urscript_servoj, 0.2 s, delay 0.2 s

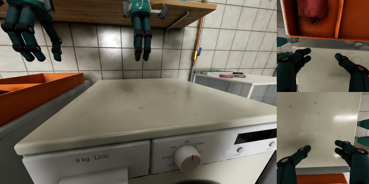R joints 120 52 -70 95 103 -98 -109, 500 -74 139, 0 0 -100, -100 1 0, 63, tips 0 -41 146, 12 40 147, -12 40 146. L joints 124 70 -82 103 -71 90 60, 496 181 138, 0 -1 -100, 100 0 0, 64, tips 0 41 146, 12 -39 147, -12 -40 147. Torso joints 399. Base. Head -10 18. Camera 190 -16 120, 94 -16 -31, -17 -99 0
servoj([2.0890, 0.8997, -1.2263, 1.6521, 1.7968, -1.7100, -1.8938]) # right
rq_move(127) # right
set_thumb([0.000, -0.041, 0.146]) # right
set_index([0.012, 0.040, 0.147]) # right
set_middle([-0.012, 0.040, 0.146]) # right
servoj([2.1684, 1.2284, -1.4289, 1.7972, -1.2460, 1.5795, 1.0456]) # left
rq_move(126) # left
set_thumb([0.000, 0.041, 0.146]) # left
set_index([0.012, -0.039, 0.147]) # left
set_middle([-0.012, -0.040, 0.147]) # left
set_torso([0.399])
set_base([0.000, 0.000, 0.0000])
set_head([-0.1731, 0.3132])

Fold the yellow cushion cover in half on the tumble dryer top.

servoj([2.0892, 0.8982, -1.2268, 1.6500, 1.7965, -1.7102, -1.8945]) # right
set_thumb([0.000, -0.040, 0.146]) # right
set_index([0.012, 0.039, 0.147]) # right
servoj([2.1676, 1.2285, -1.4290, 1.7959, -1.2461, 1.5791, 1.0440]) # left
rq_move(125) # left
set_index([0.012, -0.040, 0.147]) # left
set_base([-0.006, 0.066, 0.0001])
